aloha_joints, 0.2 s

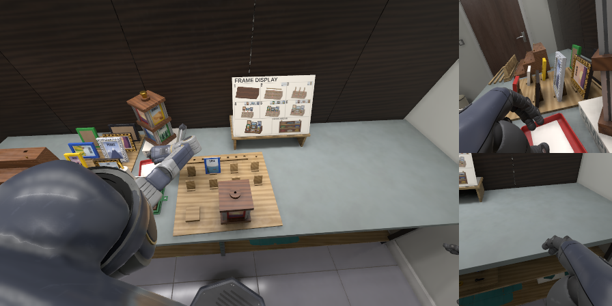R joints 69 58 -66 33 106 -71 -44, 503 -484 146, -2 58 -81, 100 3 0, 96, tips 15 -31 112, 21 124 112, 4 125 113, -13 125 109, -29 121 88. L joints 55 43 -62 46 -21 -91 136, 418 625 110, 7 52 -85, 67 -65 -35, 24, tips 15 -27 125, 24 -66 125, 6 -66 125, -10 -40 66, -21 -39 59. Torso joints 718. Base. Head 30 48. Camera 101 39 777, 57 33 -75, 50 -87 0
[0.953, 0.748, -1.087, 0.797, -0.371, -1.582, 2.378, 0.25, 0.015, -0.027, 0.125, 0.024, -0.066, 0.125, 0.006, -0.066, 0.125, -0.010, -0.040, 0.066, -0.021, -0.039, 0.059, 1.205, 1.015, -1.157, 0.568, 1.842, -1.242, -0.772, 1.00, 0.015, -0.031, 0.112, 0.021, 0.124, 0.112, 0.004, 0.125, 0.113, -0.013, 0.125, 0.109, -0.029, 0.121, 0.088, 0.718, 0.000, 0.000, 0.000, 0.525, 0.845]

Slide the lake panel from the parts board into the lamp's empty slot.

[0.957, 0.746, -1.088, 0.804, -0.372, -1.581, 2.374, 0.26, 0.015, -0.025, 0.124, 0.024, -0.068, 0.125, 0.007, -0.068, 0.125, -0.010, -0.040, 0.066, -0.022, -0.039, 0.060, 1.207, 1.015, -1.158, 0.570, 1.841, -1.242, -0.771, 1.00, 0.015, -0.031, 0.112, 0.021, 0.125, 0.112, 0.004, 0.125, 0.113, -0.013, 0.125, 0.110, -0.029, 0.120, 0.088, 0.718, 0.000, 0.000, 0.000, 0.525, 0.845]
